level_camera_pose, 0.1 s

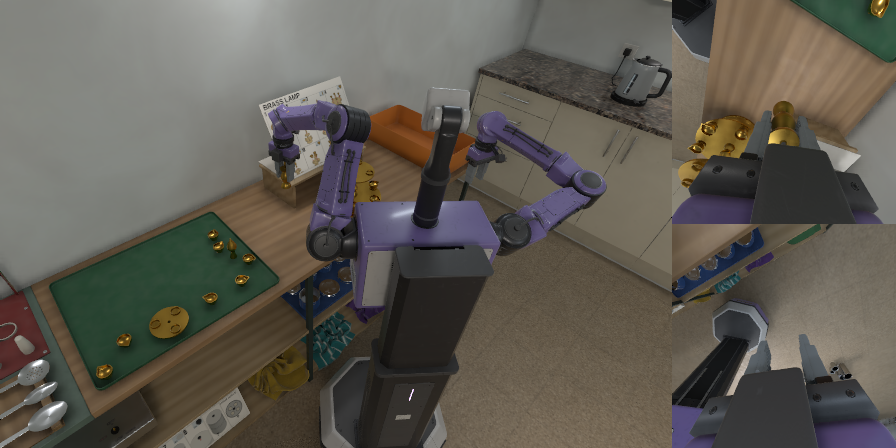R 527 803 1169, 0 100 0, 88 0 48, 42. L -144 795 1132, 0 100 -1, -84 0 55, 35. Base. Camera 1832, 3 67 74, 100 -4 0
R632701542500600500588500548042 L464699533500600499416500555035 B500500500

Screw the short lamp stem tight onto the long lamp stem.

L482695545500600500429500571028
